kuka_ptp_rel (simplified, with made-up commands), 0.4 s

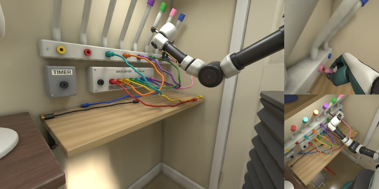R joints 55 20 77 -42 -94 83, 583 -538 1031, 40 -41 -82, -26 -91 32, 2, tips 17 36 124, 15 61 125, 6 45 62, -10 43 55, -22 42 51. Torso joints 255. Base. Camera 299 355 979, 43 -88 -20, -89 -45 3

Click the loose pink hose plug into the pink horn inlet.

PTP_REL {A1 -0.35, A2 0.09, A3 0.82, A4 0.09, A5 -0.40, A6 -0.22}
GRIP(0.0)
